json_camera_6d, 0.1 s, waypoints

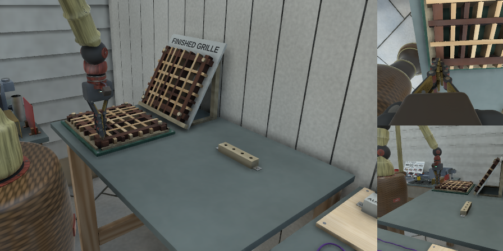R -311 17 1134, -2 92 38, 78 -23 58, 0. Base. Camera 1386, 2 -92 -39
{"arm": {"position": [-0.311, 0.017, 1.134], "rotation": [-0.622, -0.309, 0.719, 0.783, -0.226, 0.580], "gripper": 0.000}, "base": [0.000, 0.000, 0.000]}

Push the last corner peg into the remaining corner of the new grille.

{"arm": {"position": [-0.312, 0.028, 1.138], "rotation": [-0.622, -0.307, 0.720, 0.783, -0.221, 0.582], "gripper": 0.000}, "base": [0.000, 0.001, 0.000]}
